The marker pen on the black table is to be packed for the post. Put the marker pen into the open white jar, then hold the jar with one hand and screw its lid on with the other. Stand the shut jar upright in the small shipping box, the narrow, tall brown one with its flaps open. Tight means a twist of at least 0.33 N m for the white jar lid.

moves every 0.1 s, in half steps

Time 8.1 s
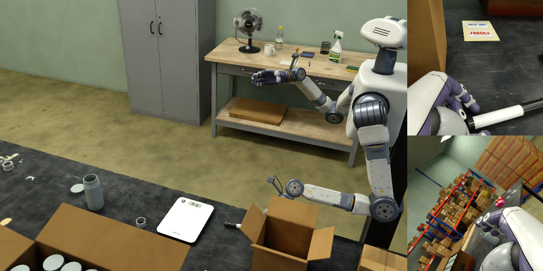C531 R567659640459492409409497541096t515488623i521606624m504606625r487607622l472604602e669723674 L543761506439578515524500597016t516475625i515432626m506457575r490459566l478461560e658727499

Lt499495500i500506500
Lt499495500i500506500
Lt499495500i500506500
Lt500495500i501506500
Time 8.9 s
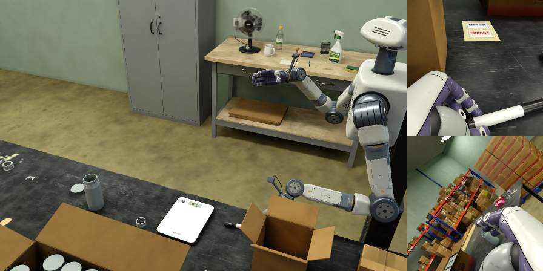C531 R567659640459492409409497541096t515488623i521606624m504606625r487607622l472604602e669723674 L543761506439578515524500597004t516469625i516442626m506456573r490459565l479461558e658727499

L500498500t500492497i501507497m500500497l501500497
L500490500t500492498m500500497r500500497l500500498
L500480500m500500497r500500497l500500498
L500468502m500500497l500500498
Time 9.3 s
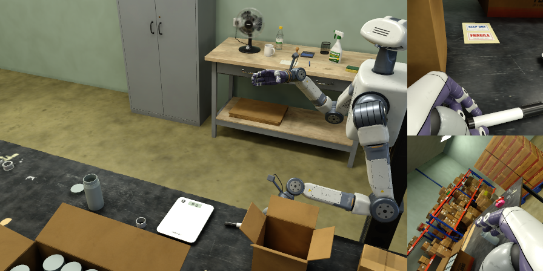C531 R567659640459492409409497541096t515488623i521606624m504606625r487607622l472604602e669723674 L543759506439578515524500597005t515469624i516441625m506456569r490459561l479460556e658727499

L499456508498502500500t501492498m500500497r500500497l501499498e491498489
L498446520494506501500e488498486
L495444538489514505500m500500497r500499498l500499498
L491446557483522506500
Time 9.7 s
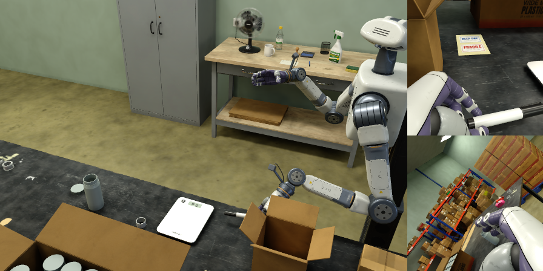C531 R567659639459492409409497541096t515488623i521606624m504606625r487607622l472604602e668723674 L543748511438577515530506595005t515469624i516441625m506456566r490459559l479459553e656727497

L490450579477528507500
L488454595470534510500m500499499r500499499e470506500
L487458607466538512500e464506500
L484462611464540512500t502491498l500499499e456506501
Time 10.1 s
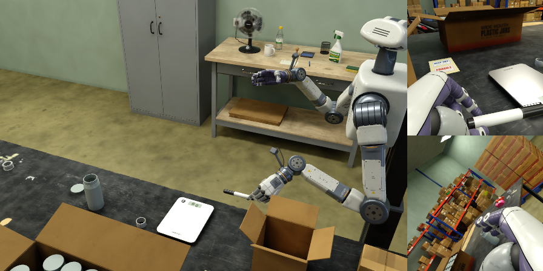C531 R567659640459492409409497541096t515488623i521606624m504606625r487607622l472604602e668723674 L540740528437576513547525584005t515469624i516441625m506455565r490458558l479459553e650728497

L484462613465542510500t502492498m500500499r499499499e451506506
L486462611467542510500t502490498i501508498e449506508
L486460613466542512500t501489497i501510497r500499499l500500499e444506511
L486460613466542512500t501488496i502512496m500500499e440504515
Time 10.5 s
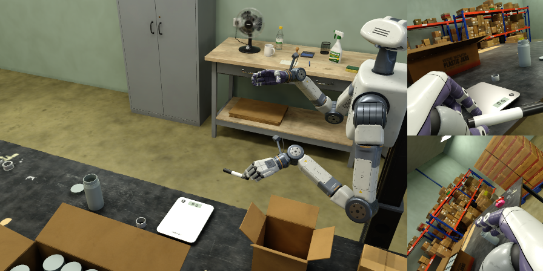C531 R567659639459492409409497541096t515488623i521606624m504606625r487607622l472604602e668723674 L537732551435575513566547559005t516468625i516441626m506455564r490457557l478458552e640729500

L486460613465542510500t501487496i502514495r500500499e433502518
L486462611465542510500t502485495i503515494m500500499e431500522
L484462609467542510500t502484495i503516494e431498524
L485464607469540510500e428494527
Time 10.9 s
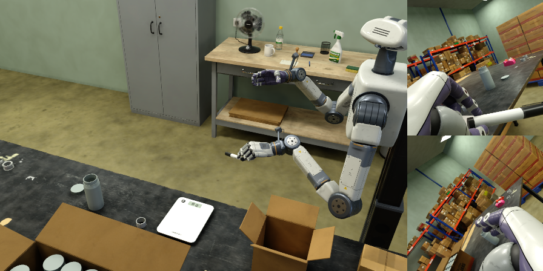C531 R567659640459492409409497541096t515488623i521606624m504606625r487607622l472604602e668723674 L535724574433573513574563524004t515468624i516442625m507455563r490457556l478459551e626730505

L488466597470536510500
L490472581475532507500
L492478562483524506500
L495484542490516503500
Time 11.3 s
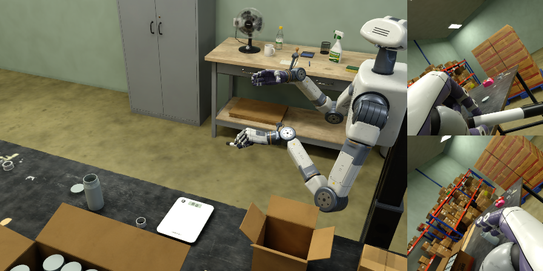C531 R566660640459492409409497541096t515488623i521606624m504606625r487607622l472604602e668723674 L532717592432571515571570494004t515468624i516442625m507455563r490457556l478459551e614728510

L497492524494510501500t502486496i501513496
Lt502491498i501508498r500499499
Lt502493498i501507498
Lm500500501r500500501
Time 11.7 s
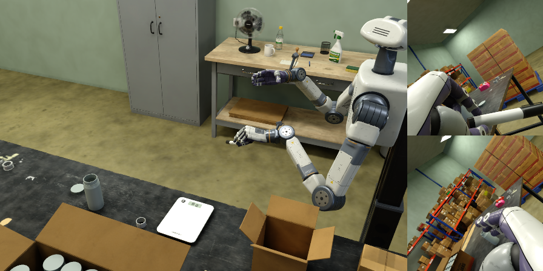C531 R567659640459492409409497541096t515488623i521606624m504606625r487607622l472604602e669723674 L532717594432572515571570491005t516468624i516441626m507455563r490457556l478459551e612728511

Ll501500501
hold
B502500503
B506500508
B512500513
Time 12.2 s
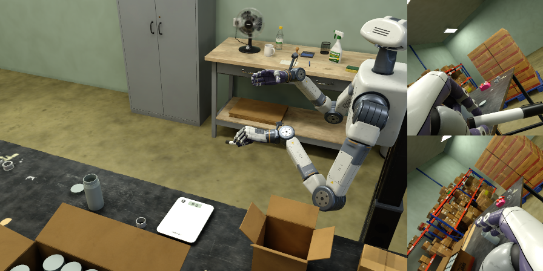C531 R566659639460492409409497541096t515488623i521606624m504606625r487607622l472604602e667723674 L531716593432572515571570491005t516468624i516441626m507455564r490457557l479459552e612728511

B517500519
B522499525
B527498530
B532498535
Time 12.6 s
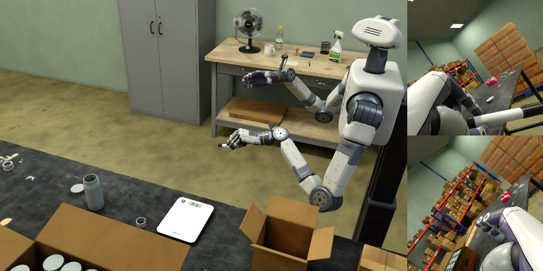C531 R553659635466492406406497534096t515488623i521606624m504606625r487607622l472604602e652723677 L522717587431572510572570496005t516468624i516441626m507455564r490457557l479459552e608728510

B537498540
B541496545
B546493549
B551491553
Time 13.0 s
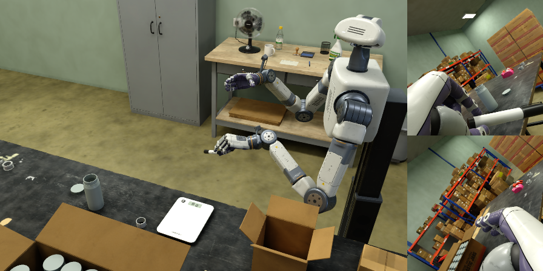C531 R532659626478492403403497522096t515488623i521606624m504606625r487607622l472604602e625723680 L507717574430572502572570505005t516468624i516441626m507455564r490457557l479459552e602728509

B555488557
B558485560
B562481564
B564477566
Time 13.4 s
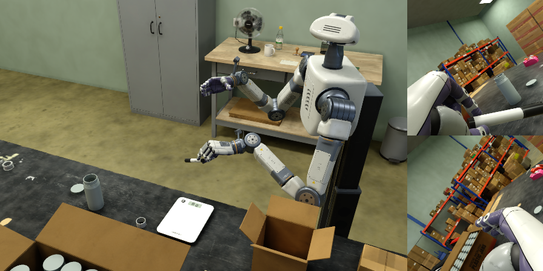C531 R504659614495492400400497505096t515488623i521606624m504606625r487607622l472604602e586723684 L489716559431572490570570518005t516468624i516441626m507455564r490457557l479459552e593728512

B566474568
B567470569
L500500500 B566465571
B566460573
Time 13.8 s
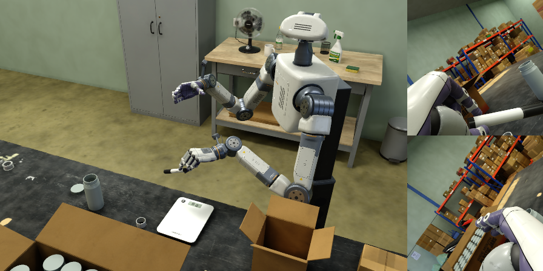C531 R475659600515492402401497485096t515488623i521606624m504606625r487607622l472604602e542723685 L471717543435572476565569531005t516468624i516441626m507455564r490457557l479459552e583728518

B565457573
B563454572
B559451572
B555449571
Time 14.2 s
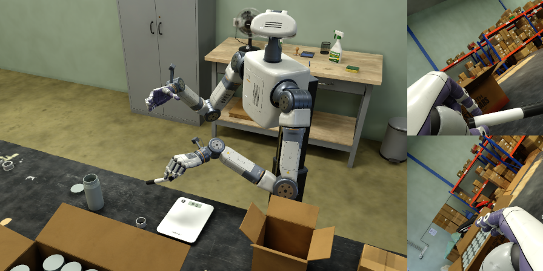C531 R449660587536492407407497465096t515488623i521606624m504606625r487607622l472604602e497723683 L457717530441572463557569544005t516468624i516441626m507455564r490457557l479459552e573728528

B551448570
B546448568
B541448565
B537449562
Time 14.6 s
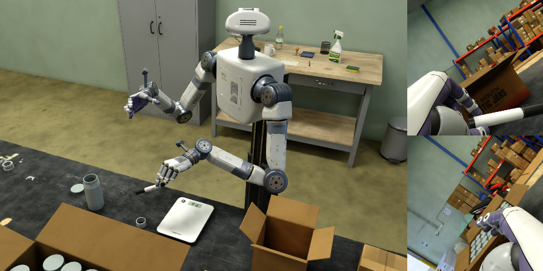C531 R432660575553492416415497447096t515488623i521606624m504606625r487607622l472604602e460723678 L451717521450572452547569554005t516468624i516441626m507455564r490457557l479459552e564728542

B532451559
B528452557
B523456552
B520460547
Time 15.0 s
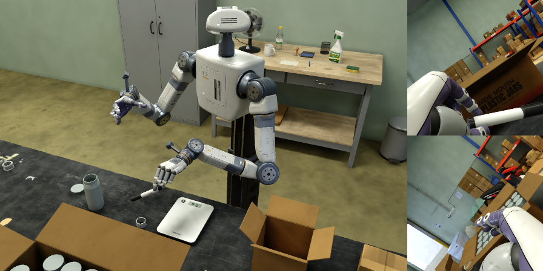C531 R421660566566492426425497434096t515488623i521606624m504606625r487607622l472604602e432723673 L449717516458572444538569561005t516468624i516441626m507455564r490457557l479459552e558728555

B516464543
B512467539
B510472534
B508477528
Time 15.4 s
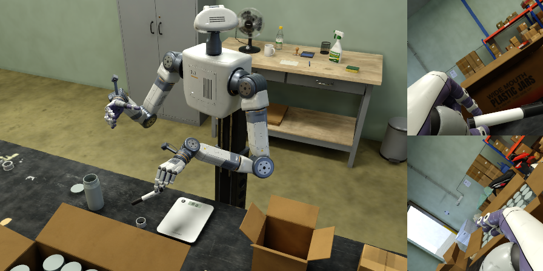C531 R417659560574492434433497426096t515488623i521606624m504606625r487607622l472604602e415723668 L450717514465572440530570565005t516468624i516441626m507455564r490457557l479459552e554728565

B506481523
B504485518
B503490512
hold
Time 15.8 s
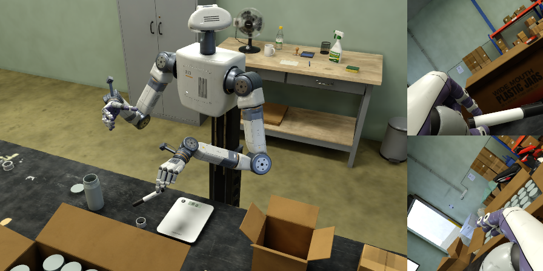C531 R416660558578492438437497422096t515488623i521606624m504606625r487607622l472604602e408723665 L452717513468572438527570567005t516468624i516441626m507455564r490457557l479459552e552728570

hold
hold
hold
hold
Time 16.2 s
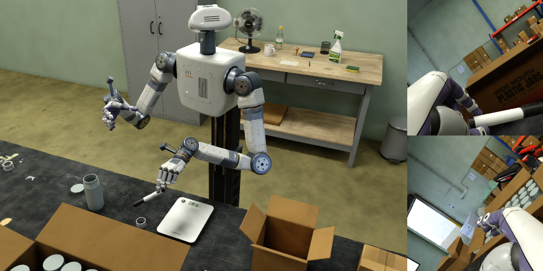C531 R417659558578492438438497422096t515488623i521606624m504606625r487607622l472604602e408723665 L452717513468572438526570567005t516468624i516441626m507455564r490457557l479459552e552728570

hold
R489502507501502504500 L492494503498504498500
R478506513505504511500 L483486506497508494500
R461510525510508519500 L469474510492516487500
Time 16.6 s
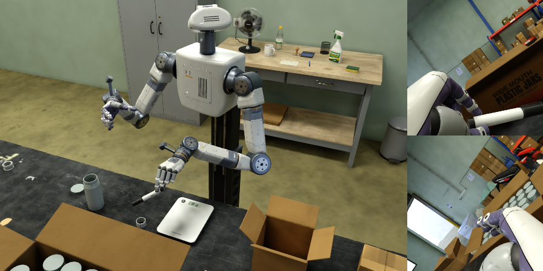C531 R415660558578494437437496423096t515488623i521606624m504606625r487607622l472604602e406722667 L451716513468572438528570566005t516468624i516441626m507455564r490457557l479459552e551727569

R441516535513510526500 L454464516488522482500
R419522548518514534500 L437452520485530478500
R404528557521518543500e449456572 L424442527483538474500e456464430
R398528562524520547500e454452575 L418436528480542469500i501508497e448452419
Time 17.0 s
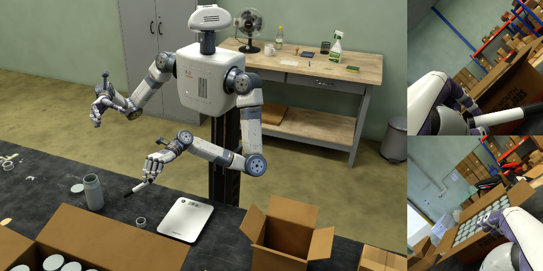C531 R399665568569520431431489428096t515488623i521606624m504606625r487607622l472604602e397715679 L438706518466570437552569550005t516468624i516441626m507455564r490457557l479459552e544723559

R398530562524520549500 L416434528480542467500t501490498i501510497r500500499e440442418
R398530560524520549500 L416434528480544467500t501489497i501511496m500500499l500500499
R398530560524520547500 L416434528480544467500t501487496i502513495
R398530562524522549500 L416434530480544467500t501486496i502514495
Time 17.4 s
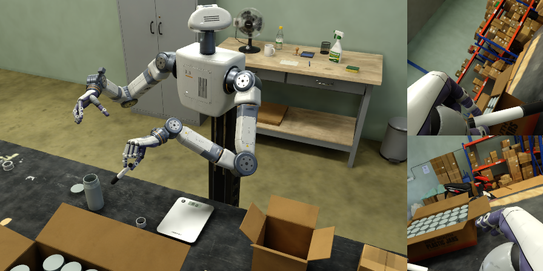C531 R377673580546553429427476436096t515488623i521606624m504606625r487607622l472604602e390704694 L421693523464569437578560521005t516468624i516442625m507455563r490457557l478459551e531710543

R400532560524522549500e491460559 L417438534482542470500t502484495i503515494
R400534560524520549500e498468552 L420448544482544470500
R400534558524520547500e503472545 L425464553480544469500
R400534558524520547500e505476541 L427478568480544467500
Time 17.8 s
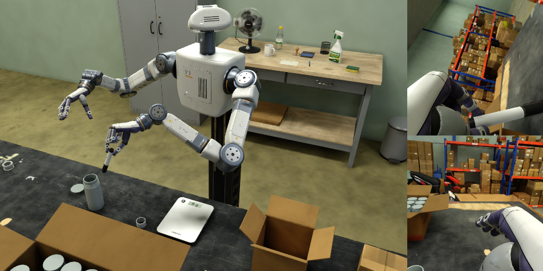C531 R355680593514575435429462441096t515488623i521606624m504606625r487607622l472604602e389697706 L405682532461568438590541488004t516468624i517442625m507455563r490457556l478459551e516694534

R400534558524522547500e508484535 L432490578480544467500
R402536558524520547500e511492528 L435500585482542468500
R405534555522520547500 L439506585482542470500
R420530546521518541500 L446508576485536474500
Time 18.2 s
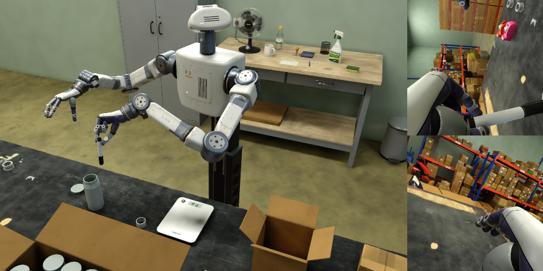C531 R334687605479583449436449443096t515488623i521606624m504606625r487607622l472604602e391695712 L391682549459569440589516457004t516468624i517442625m507455563r490457556l478459551e501681534

R433526538518514534500 L458506563486530480500
R454518527511510524500 L473504543492520487500
R472512517506506515500e503496508 L483502526495512491500t502486496i501512496
R489506507503504506500e499494506 L493502511499506496500t501491498i500507498r500499499
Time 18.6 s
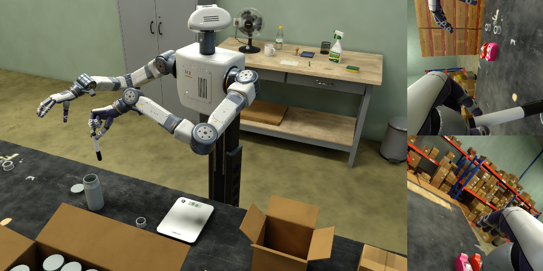C531 R323691612460582459441443443096t515488623i521606624m504606625r487607622l472604602e393695714 L384683559457569442582502443004t516468625i517442625m507455563r490457556l478459551e493675537

Lt501492498i500506498
Lt501493498m500500501r499500500l500500501
Lr500501501
hold
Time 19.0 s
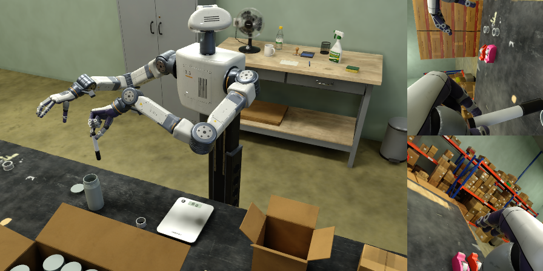C531 R322692612459582460441443443096t515488623i521606624m504606625r487607622l472604602e392694714 L384683559457569442581502442005t516468625i516441625m507455564r490457556l478459551e492675537

L497500496
L490502485498500500500
L482510470496500498500
L471520454494500497500
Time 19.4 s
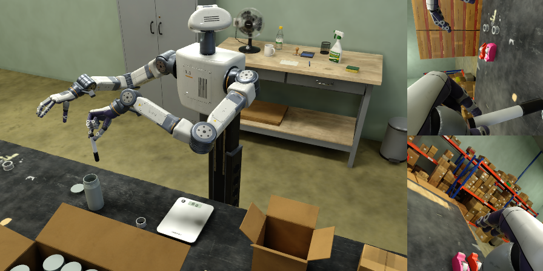C531 R322692612459582460441443443096t515488623i521606624m504606625r487607622l472604602e392694714 L383683557457569442581501442005t516468625i516441625m507455564r490457557l478459552e492674537

L468534448494500499500
L472550452494500499500
L480568465t501491497i501509497
L490580483t501492498i501508498
